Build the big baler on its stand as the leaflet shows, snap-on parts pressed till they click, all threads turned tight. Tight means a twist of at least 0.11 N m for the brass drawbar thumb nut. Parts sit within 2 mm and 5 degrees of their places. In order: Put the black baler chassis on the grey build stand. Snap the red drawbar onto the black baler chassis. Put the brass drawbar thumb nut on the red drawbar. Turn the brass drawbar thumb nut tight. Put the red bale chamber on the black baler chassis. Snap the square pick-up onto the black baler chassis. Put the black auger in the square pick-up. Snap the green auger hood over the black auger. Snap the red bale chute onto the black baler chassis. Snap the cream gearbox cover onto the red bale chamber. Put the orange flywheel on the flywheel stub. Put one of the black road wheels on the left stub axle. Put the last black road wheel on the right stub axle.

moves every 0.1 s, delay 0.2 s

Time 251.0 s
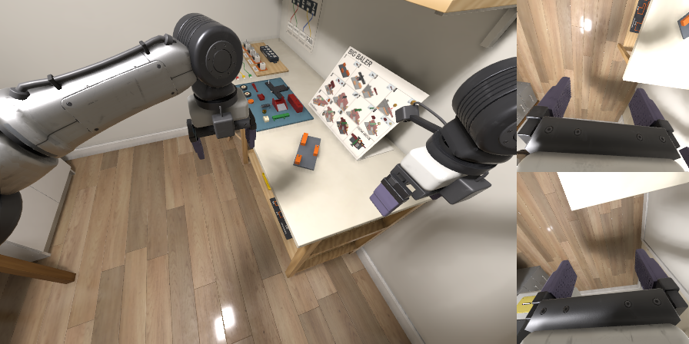C553 R563575292500600500595500531094e640545269 L482574322500600500595500531094e422539267 E483553

hold
L500504500
L500511500
L500524500
L500537500
L500547500
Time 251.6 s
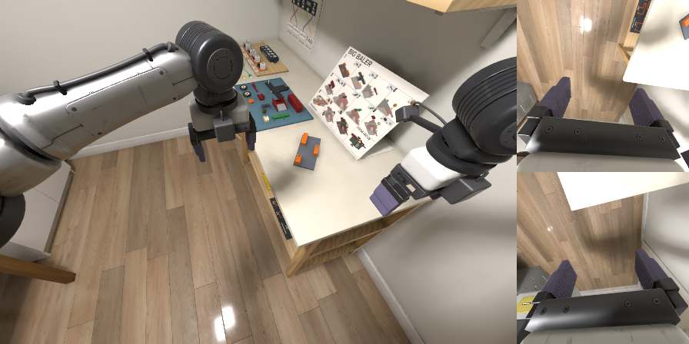C553 R563575292500600500595500531094e640545269 L482579322500600500595500531094e421542267 E483553

L500549500e494523504
L500544500e496519503
L500535500
L500525500
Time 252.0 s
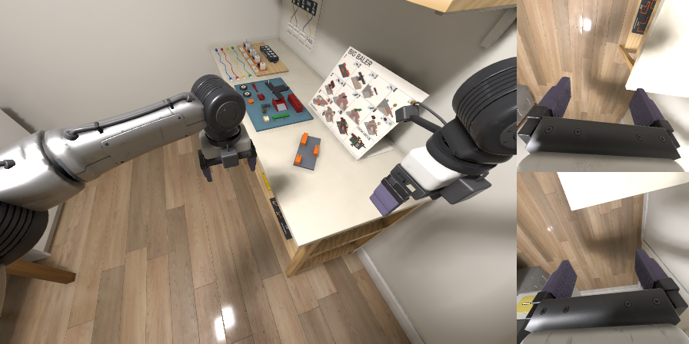C553 R563575292500600500595500531094e640545269 L482598322500600500595500531094e419551269 E483553

L500516500
L500508500
hold
L500500500
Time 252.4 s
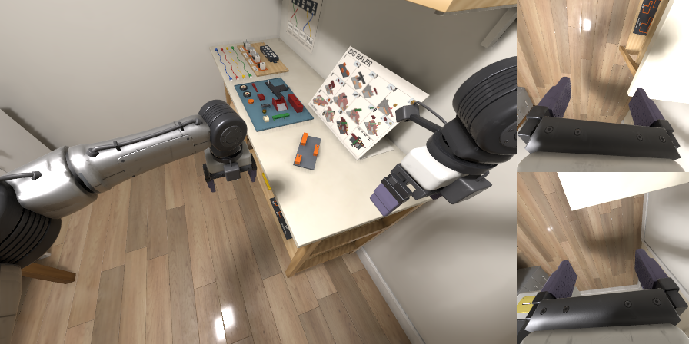C553 R563575292500600500595500531094e640545269 L482606322500600500595500531094e419556270 E483553

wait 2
B502500498
B506500492
B511500483
B518501474
B524501466
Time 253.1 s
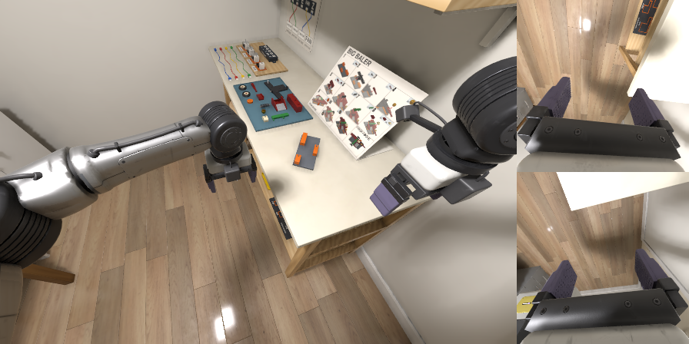C553 R563575292500600500595500531094e640545270 L482606321500600500595500531094e419556270 E483553

B530502459
B536503451
B542505444
B547508438
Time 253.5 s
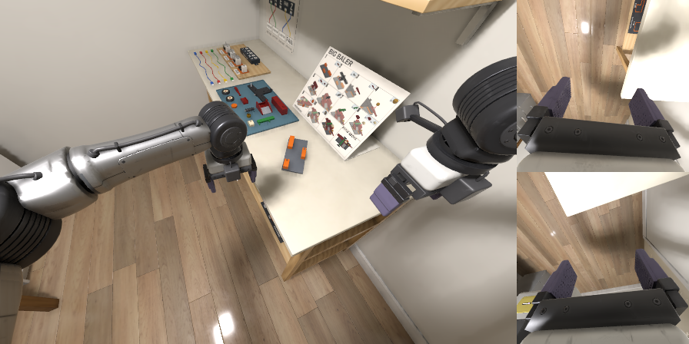C553 R563575292500600500595500531094e641545269 L482606321500600500595500531094e419556274 E483553

B552511433
B556514427
B559518423
B561523420
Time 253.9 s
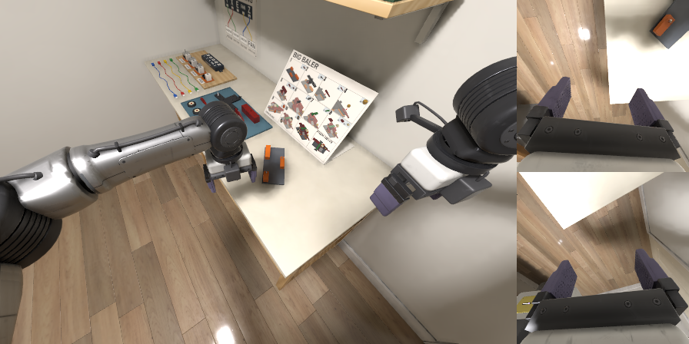C553 R563575292499600500595501531094e640545268 L482606321500600500595500531094e419556275 E483553

B562528418
B562532416
B561536415
B558540416
